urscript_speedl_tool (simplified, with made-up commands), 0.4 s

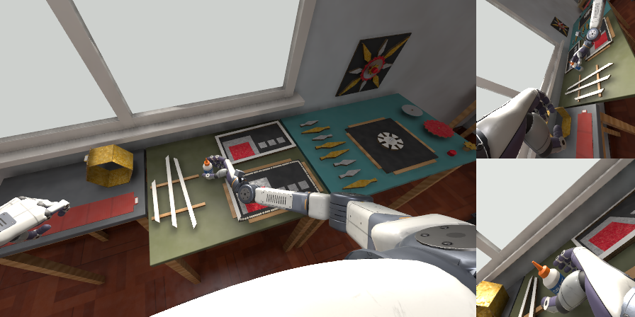R -126 659 481, -96 20 18, 18 -1 98, 66, tips 15 6 124, 21 86 125, 5 87 125, -12 86 121, -28 88 109. L -457 482 187, -12 91 41, -63 25 -74, 15, tips 17 -26 106, 17 -68 107, 7 -43 74, -9 -40 66, -21 -39 59. Base. Camera 724, 0 78 62, 100 0 0

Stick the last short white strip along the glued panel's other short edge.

right: speedl(in_tool([0.003, 0.002, -0.010, 0.00, 0.00, 0.00]), a=5)
right: rq_move(81)
right: set_thumb([-0.001, 0.002, -0.001])
right: set_index([0.000, 0.000, 0.000])
right: set_middle([0.000, 0.000, 0.000])
right: set_ring([0.000, 0.000, 0.000])
right: set_little([0.000, 0.000, 0.000])
left: speedl(in_tool([0.000, 0.000, 0.000, 0.00, 0.00, 0.00]), a=5)
left: rq_move(215)
left: set_thumb([0.000, 0.000, 0.000])
left: set_index([0.000, 0.000, 0.000])
left: set_middle([0.000, 0.000, 0.000])
left: set_ring([0.000, 0.000, 0.000])
left: set_little([0.000, 0.000, 0.000])
set_base([0.000, 0.000, 0.000])
